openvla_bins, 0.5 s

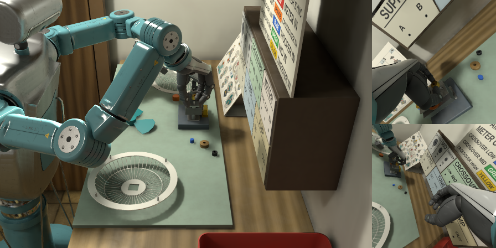R 19 -60 1073, -1 84 54, 78 -33 52, 24, tips 15 28 124, 24 66 125, 6 66 126. L 30 -89 1512, -1 84 55, -100 1 -2, 6, tips 18 -32 106, 18 -60 108, 6 -45 63. Base. Camera 1671, 1 -84 -54

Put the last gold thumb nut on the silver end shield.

128 128 128 128 128 128 63 128 128 128 128 128 128 128 128 128 127 137 134 128 129 127 0 128 128 128 128 128 128 128 128 128 128 128 128
